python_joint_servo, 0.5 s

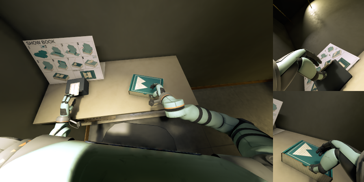R joints 30 41 -60 137 23 -94 127, 368 -51 126, 23 46 -86, 97 -15 18, 39, tips 13 13 104, 18 65 106, 3 65 105. L joints -35 22 11 104 0 41 7, 302 434 77, 91 8 -41, -40 -4 -91, 27, tips 13 -19 104, 18 -59 105, 4 -59 105. Torso joints 274. Base. Head 6 56. Camera 106 7 603, 47 5 -88, 10 -100 -1
right.servo_j([0.523, 0.721, -1.049, 2.396, 0.394, -1.646, 2.218])
right.gripper.move(0.039)
right.move_thumb(0.013, 0.013, 0.104)
right.move_index(0.018, 0.065, 0.106)
right.move_middle(0.003, 0.065, 0.105)
left.servo_j([-0.605, 0.376, 0.189, 1.809, 0.006, 0.723, 0.120])
left.gripper.move(0.027)
left.move_thumb(0.013, -0.019, 0.104)
left.move_index(0.018, -0.059, 0.105)
left.move_middle(0.004, -0.059, 0.105)
torso.move(0.274)
base.move(0.000, 0.000, 0.000)
head.move(0.097, 0.982)

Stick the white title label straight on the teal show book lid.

right.move_thumb(0.012, 0.013, 0.105)
right.move_middle(0.003, 0.064, 0.105)
left.servo_j([-0.522, 0.389, 0.198, 1.756, 0.025, 0.680, 0.131])
left.gripper.move(0.019)
left.move_thumb(0.013, -0.027, 0.103)
left.move_index(0.018, -0.054, 0.104)
left.move_middle(0.004, -0.056, 0.104)
